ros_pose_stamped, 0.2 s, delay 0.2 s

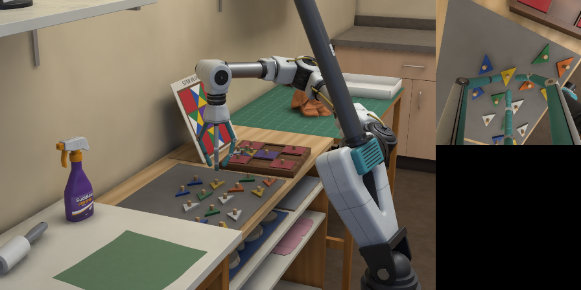R 609 -53 842, 0 -1 -100, -100 -3 0, 35, tips 0 -24 199, 21 12 199, -21 12 199. Base. Camera -509 1644 1590, 52 -79 -32, -84 -55 0
pose: {position: {x: 0.6092, y: -0.0533, z: 0.8417}, orientation: {x: 0.719, y: -0.695, z: 0.002, w: 0.004}}
gripper: {position: 0.0353}
thumb: {thumb_x: 0.0000, thumb_y: -0.0239, thumb_z: 0.1992}
index: {index_x: 0.0205, index_y: 0.0122, index_z: 0.1994}
middle: {middle_x: -0.0209, middle_y: 0.0124, middle_z: 0.1992}
base: {forward: 0.0000, left: 0.0000, turn_left: 0.000}

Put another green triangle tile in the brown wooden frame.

pose: {position: {x: 0.5944, y: 0.0367, z: 0.8230}, orientation: {x: 0.719, y: -0.695, z: 0.000, w: 0.001}}
gripper: {position: 0.0354}
thumb: {thumb_x: 0.0000, thumb_y: -0.0239, thumb_z: 0.1993}
index: {index_x: 0.0208, index_y: 0.0124, index_z: 0.1995}
middle: {middle_x: -0.0207, middle_y: 0.0125, middle_z: 0.1995}
